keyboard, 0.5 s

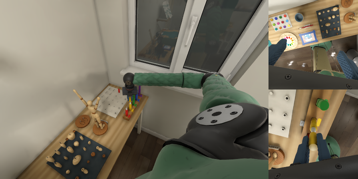R -32 692 607, 0 100 0, 100 0 8, 17. L -547 100 135, 0 100 0, 80 0 60, 110. Base. Head -37 43. Camera 1651, 0 69 72, 100 0 0

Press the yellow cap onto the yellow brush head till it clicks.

R> f35 s1 x17
